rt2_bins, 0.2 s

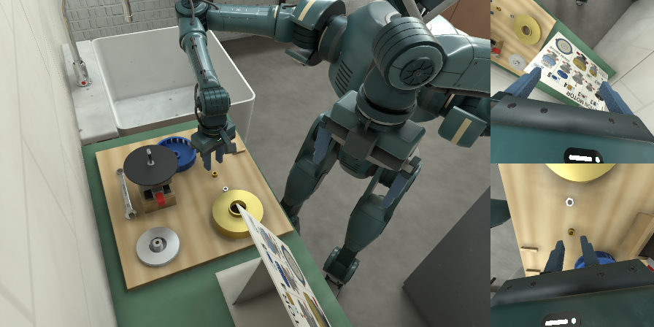R 387 -245 74, 0 -1 -100, 100 -8 0, 31. L 471 134 413, 0 0 -100, 0 100 0, 110. Base. Camera 866 233 839, -52 -40 -75, -66 74 6

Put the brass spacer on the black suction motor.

0 128 129 122 128 128 128 184 128 128 128 128 128 128 0 128 128 128
